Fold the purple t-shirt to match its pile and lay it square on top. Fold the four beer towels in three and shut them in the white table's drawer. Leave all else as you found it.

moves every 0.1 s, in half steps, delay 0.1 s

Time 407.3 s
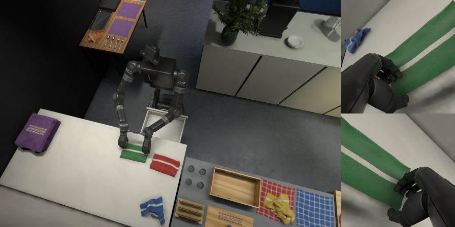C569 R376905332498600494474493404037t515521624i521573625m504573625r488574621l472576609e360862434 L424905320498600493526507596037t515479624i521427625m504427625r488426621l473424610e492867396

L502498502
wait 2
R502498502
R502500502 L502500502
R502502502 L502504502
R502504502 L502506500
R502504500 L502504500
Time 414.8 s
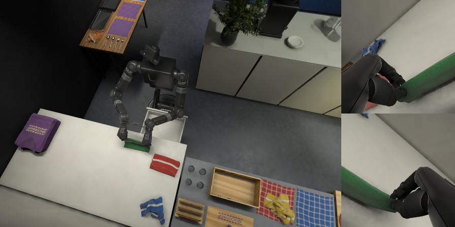C569 R380883341495598481474481405000t516536625i522550626m504552625r488547622l472549609e353862441 L427884328495598482525519595003t516465625i522447626m506447626r487453622l472451609e500870397

R523472531496500502500 L525470531496500502500e533500494
R531476532498500502500e493498505 L531476532496500502500e537502496
R539478533498500502500 L539480533
R544480533496500502500 L542480533498500502500
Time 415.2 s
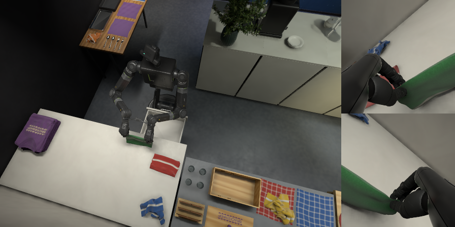C569 R385878347494597478474477406000t516536625i522550626m504552625r488547622l472549609e352862443 L432878334494597478525522594003t516465625i522447627m506447627r487453622l472451609e506871397

R548484534 L546482534
R551486532498500500500 L551486532496500500500
R549488530498500502500 L551490530
R549494530498500502500 L549494530498500500500
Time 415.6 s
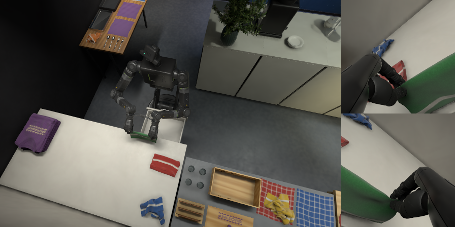C569 R395875354494597476474475407000t516537625i522550626m504552625r488547622l472549609e353864443 L442875341493597476525525594003t516465625i522447627m506447627r487453622l472451609e514874399

R549496528496500500500 L547496530498500502500
R549498528 L549498528
R551500528498500502500 L549500528498500500500
R551500526 L551500526498500500500
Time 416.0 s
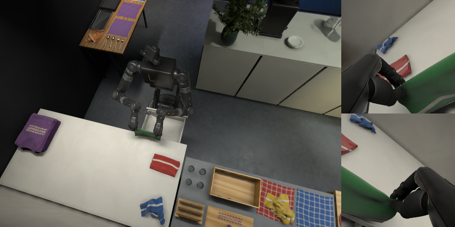C569 R405875360494596474474473407000t516537625i522550626m504552625r488547622l472549609e357867442 L452875347493596475525526593003t516465625i522447627m506447627r487453622l472451609e524876403

R554502524498500502500e524508487 L552502524498500500500
R552502524 L552502524498500500500
R552502522498498500500 L552504524496500502500
R550504522498498500500 L550504524e561496527
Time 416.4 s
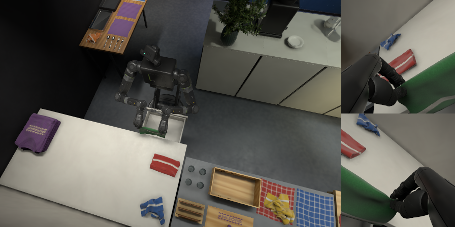C569 R416875365492596472474471408000t516537625i522550626m504552625r488547622l472549609e363869439 L463875352492596473525528593003t516465625i522447627m506447627r487453622l472451609e534878408

R548506522498500502500 L546504521498500500500
R544508519496500502500 L544506519498500500500
R540512519 L540514519498500500500
R536518516496500500500 L536518516496500502500
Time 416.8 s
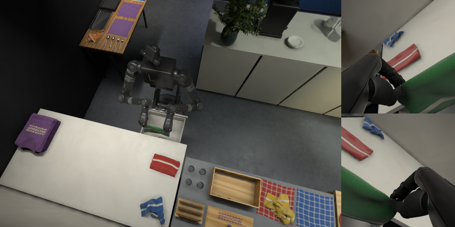C569 R425877368492595470475469408000t516537625i522550626m504552625r488547622l472549609e370872437 L472877356492595471525530592003t516465625i522447627m506447627r487453622l472451609e546877414

R531526514 L531526514
R525532513496500502500 L525530513496500500500
R519530510 L519530510
R513526508 L513526508498500502500
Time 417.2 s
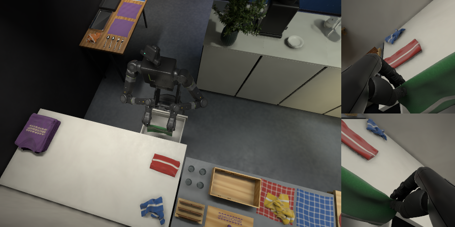C569 R432883371491594468475467409000t516537625i522550626m504552625r488547622l472549609e374875438 L479883359492595469525532591003t516465625i522447627m506447627r487453622l472451609e555876423

R509520505498500500500 L509520505498498502500
R506512503 L506514503
R504506502e498498498 L504506502
hold
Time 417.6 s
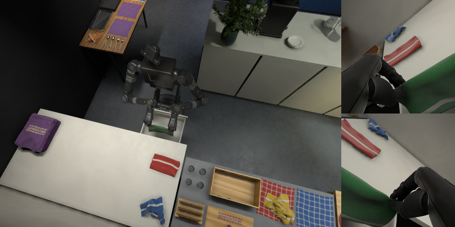C569 R434887372491594467475466409000t516537625i522550626m504552625r488547622l472549609e376877440 L481887359491594468524534591003t516465625i522447627m506447627r487453622l472451609e559876428

hold
hold
hold
hold
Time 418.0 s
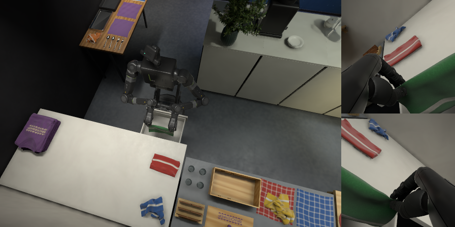C569 R434887372491594467475466409000t516537625i522550626m504552625r488547622l472549609e375877439 L481887359491594468524533591003t516465625i522447627m506447627r487453622l472451609e559876428

R496500500 L496498500
R494500499 L494498499
hold
hold
hold
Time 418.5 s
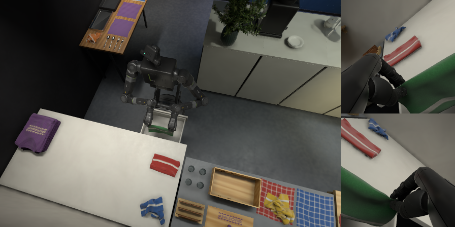C569 R433887372491594467475466409000t516537625i522550626m504552625r488547622l472549609e375877440 L480887359491594468524533591003t516465625i522447627m506447627r487453622l472451609e559876428

R498502502 L498502500
R498508502 L498506500
R498514500502500500500 L498512500
R498518500 L498516500502502498500
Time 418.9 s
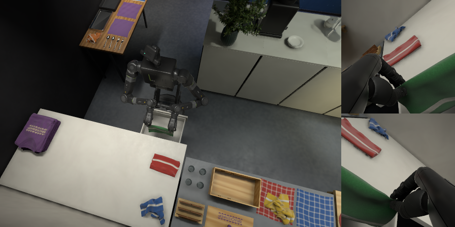C569 R433888372491594467475466409000t516537625i522550626m504552625r488547622l472549609e375877440 L480888359491594468524533591003t516465625i522447627m506447627r487453622l472451609e559877428

R498522500502500498500 L498522500
R498526500502500498500 L498526498
R496528496502500500500 L496530496
R497532494502500500500 L496532496502500500500
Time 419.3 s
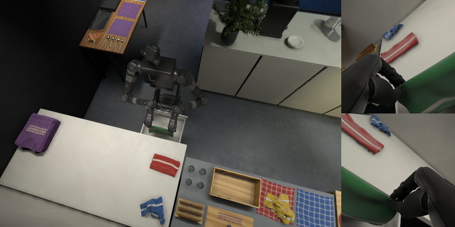C569 R433893371492595469475468409000t516537625i522550626m504552625r488547622l472549609e375878442 L480893359492595469525532591003t516465625i522447627m506447627r487453622l472451609e559877430

R495534491 L495534491
R493534487 L494532485
R492532481 L492530479
R493532477e496496498 L493530477e491504493
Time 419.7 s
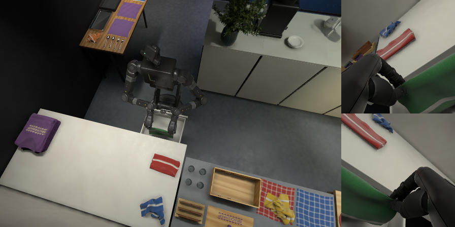C569 R433901369492595470475469408000t516537625i522550626m504552625r488547622l472549609e375880444 L479901356491595470525531592003t516465625i522447627m506447627r487453622l472451609e557879431

R493530477 L493530477
R492528481 L494530481
R495530493 L497530494498500500500
R499530506498500500500 L499530506496500500500
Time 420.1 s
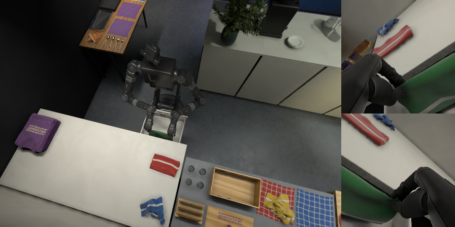C569 R431907364492595470475469408000t516537625i522550626m504552625r488547622l472549609e374880444 L478907351491595470525531592003t516465625i522447627m506447627r487453622l472451609e555880430

R502530516496500502500 L502530516496500500500
R505532525494500501500 L505530523494500501500
R507530527494500501500 L507528527
R507526529494500501500 L507526529496500502500
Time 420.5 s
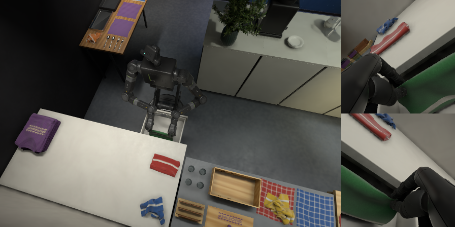C569 R432914368491594467475466409000t516537625i522550626m504552625r488547622l472549609e375882447 L479914355491594467525534591003t516465625i522447627m506447627r487453622l472451609e556882435

R507524529 L506524531496500502500
R506524531496500502500 L508524533496500502500
R506522531e498508518 L506522531496500502500
R507524529498500500500 L505524527
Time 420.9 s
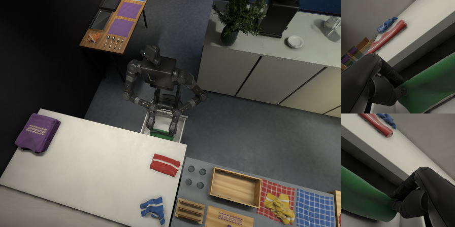C569 R434920374490593464476463410000t516537625i522550626m504552625r488547622l472549609e375885452 L481919361490593464525537590003t516465625i522446627m506447627r487453622l472451609e557883443

R504528521 L504528521
R502534516 L504532517e500502518
R503536512 L503536512e498504516
R503536508 L501538508e494506515
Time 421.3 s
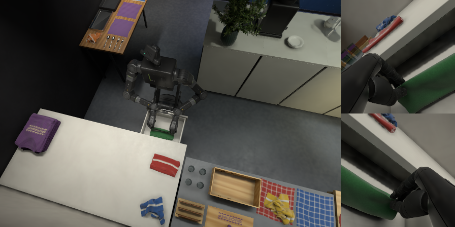C569 R435926378490593464475462411000t516537625i522550626m504552625r488547622l472549609e375887456 L482926365490593464525538589003t516465625i522446627m506447627r487453622l472451609e558883449

R500536502502500500500 L500538502502500498500e489508509
R497536494504500498500 L499536494504500498500e488508497
R494534485508500497500 L494532485508500497500e486506480
R492528479511500495500 L492528479510500497500e487504470
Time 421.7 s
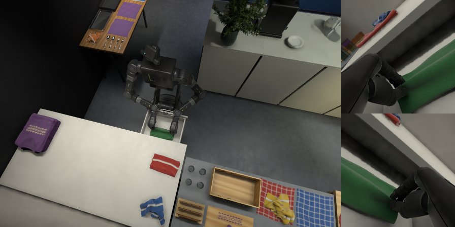C569 R435934378490594466475465410000t516537625i522550626m504552625r488547622l472549609e377888457 L482934365490593466525536590003t516465625i522447627m506447627r487453622l472451609e556885451

R493520475510500497500 L493522477510500497500
R493516477510498497500 L493516477510500497500
R490510479508500497500 L493510477508500497500
R490508479506500497500 L495508477506500497500
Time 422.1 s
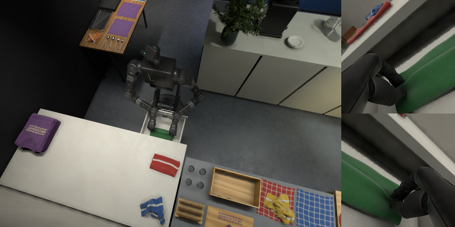C569 R434938374493596473475472407000t516537625i522550626m504552625r488547622l472549609e378887454 L481938361492596473526529592003t516465625i522447627m506447627r487453622l472451609e554886444

R492508481506500499500 L496508481506500497500
R494508485 L496508485
R495506491
hold
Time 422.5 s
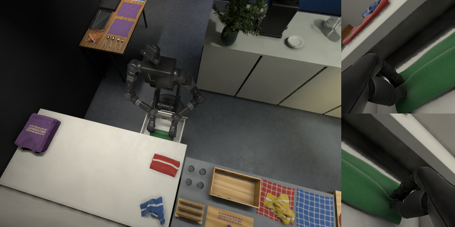C569 R433938371494597476475475406000t516537625i522550626m504552625r488547622l472549609e378886452 L480938358493597476526525593003t516465625i522447627m506447627r487453622l472451609e552885440

hold
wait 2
R496502500502500500500 L500504500502498498500
R498498502504500500500 L502500502506498499500
R498494504506500499500 L502496504508498499500
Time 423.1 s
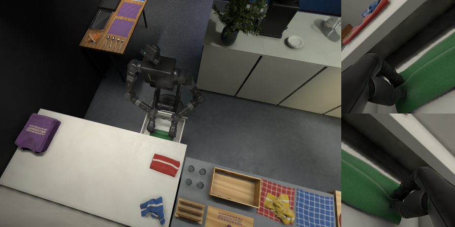C569 R433938371494597477475476406000t516537625i522550626m504552625r488547622l472549609e378886452 L480938358494597476525524594003t516465625i522447627m506447627r487453622l472451609e552885439

R499490506508500499500 L503494506508498499500
R501488510510500497500 L505490511510500497500
R502486514512500497500e493492493 L506488517513500495500
R504486521512500497500e493494495 L505488523515500496500
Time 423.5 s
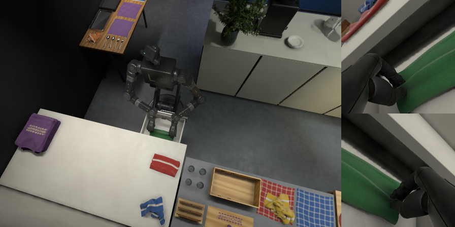C569 R434936373495598483474483405000t516537625i522550626m504552625r488547622l472549609e378886451 L481936360495598483525518595003t516465625i522447626m506447627r487453622l472451609e553884437

R505488527515500496500e494498499 L505488527515500496500
R506492531515500496500e498502504 L507490529513500495500
R506494531513500495500e500500504 L506494531513500495500
R506500531512500497500 L506500531515500496500
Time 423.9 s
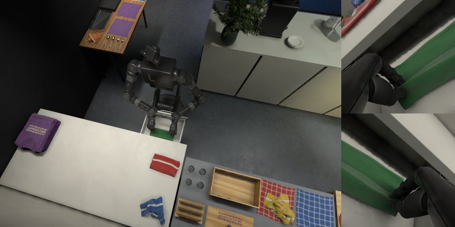C569 R435934378498600493474492404000t516537625i522550626m504552625r488547622l472549609e377885451 L482934366498600493525508596003t516465625i522447626m506447626r487453622l472451609e555882436

R507504529512500497500 L509504529515500496500
R509510529515500496500 L509508529512500497500
R509512529513500495500 L506510531512500497500
R507514529510500497500 L507514529510500497500
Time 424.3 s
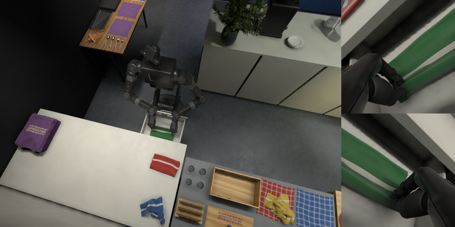C569 R437936385500600502474502404000t516537625i522550626m504552625r488547622l472549609e377886452 L484936372500600502525498597003t516466625i522448626m506448626r487453622l472451609e557881437

R505516529508500499500 L505514527508500497500
R505516525506500499500 L503514523506500497500
R504514519504500498500 L504514519506500499500
R503512512504500498500 L502512514
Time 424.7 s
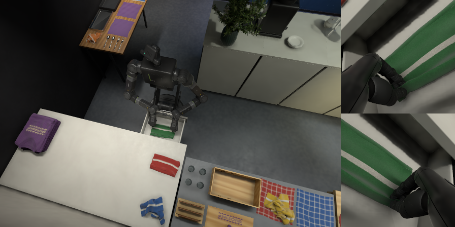C569 R438939391501600507474507404000t516537625i522550626m504552625r488547622l472549609e377887455 L485939378502600508525492596003t516466625i521448626m506448626r487453622l472451609e558881439

R501510510 L503510510
hold
hold
hold
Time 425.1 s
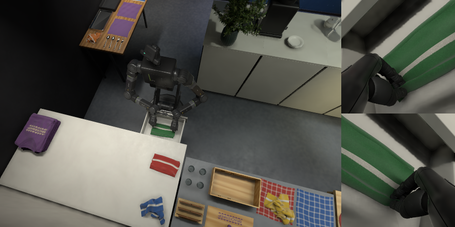C569 R439940392502600508474509404000t516537625i522550626m504552625r488547622l472549609e378888456 L486940379502600509525491596003t516466625i521448626m506448626r487453622l472451609e559881440

R498502498 L498502500
R496502496 L498502498
R497500492 L497502494502502498500
R495500487 L495502489
R494500483 L494502483
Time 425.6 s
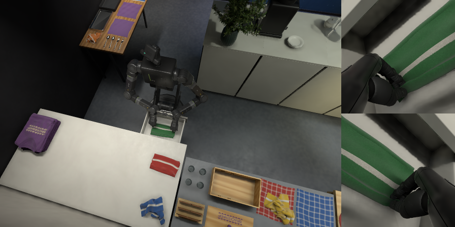C569 R439940391502600509474509404000t516537625i522550626m504552625r488547622l472549609e378888456 L486940379502600509526491596003t516466625i521448626m506448626r487453621l472451609e558881439

R494500481500500498500 L494502481
R494500481 L494502481
R494500481e496494485 L494502481e494500485
R494500481 L494502479e494500483
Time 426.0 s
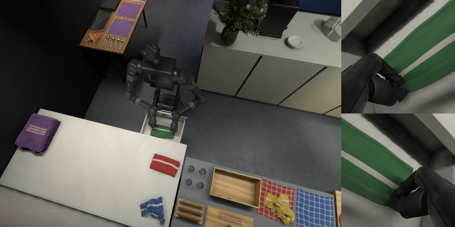C569 R438940388503600509474509404000t516537625i522550626m504552625r488547622l472549609e378887454 L485940376502600509526490596003t516466625i521448626m506448626r487453621l472451609e557882437

R492500481 L494502479
R494500485 L494502483
R495500487 L495502487
R497500490 L497502490
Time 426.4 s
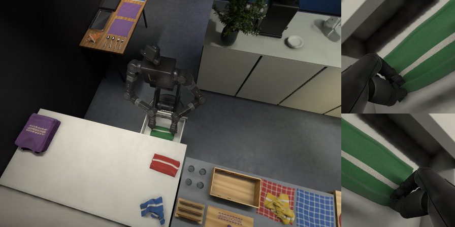C569 R437940385503600509474509404000t516537625i522550626m504552625r488547622l472549609e378886452 L484940372502600510526490596003t516466625i521448626m506448626r487453621l472451609e555882434

R497500492 L497502492
L497502494
hold
hold
